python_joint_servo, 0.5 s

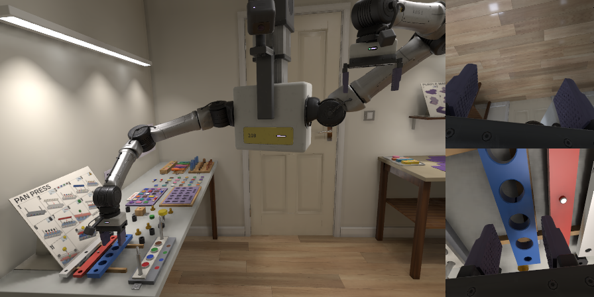R joints 66 60 -98 78 83 -60 1, 510 -467 842, 0 0 -100, 36 -93 0, 51. L joints -3 126 28 120 132 -90 41, 342 336 1347, 0 0 -100, 0 -100 0, 94. Torso joints 573. Base. Camera 1069 288 1333, -88 -44 -19, -44 90 -5
right.servo_j([1.160, 1.039, -1.708, 1.368, 1.451, -1.047, 0.011])
right.gripper.move(0.051)
left.servo_j([-0.051, 2.192, 0.496, 2.101, 2.310, -1.571, 0.709])
left.gripper.move(0.094)
torso.move(0.573)
base.move(0.000, 0.000, 0.000)

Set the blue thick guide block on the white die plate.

right.servo_j([1.111, 0.999, -1.706, 1.302, 1.451, -1.002, -0.009])
